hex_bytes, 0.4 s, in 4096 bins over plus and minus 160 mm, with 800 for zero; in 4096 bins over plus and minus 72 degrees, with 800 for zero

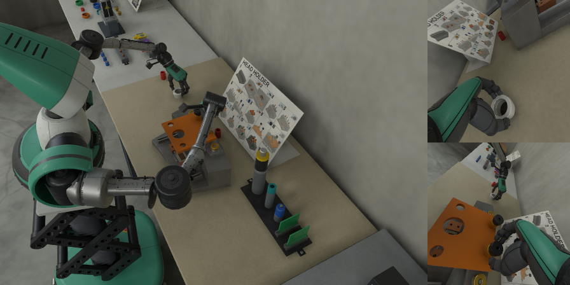R -31 943 959, 2 100 -1, -17 1 99, 37, tips 15 21 124, 23 73 126, 6 73 125, -10 40 66, -22 39 59. L -185 1132 1385, 0 100 0, -83 0 55, 50, tips 16 -15 124, 25 -79 125, 6 -80 125, -10 -43 56, -22 -42 51. Base. Camera 1168, 0 74 67, 100 1 0

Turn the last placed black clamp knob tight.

80A80F8038037FA39EB597FE8438008017D68027FF7E87F6800800800800800800800800800800800800A31800800800800800800800800800800800800800800800800800800
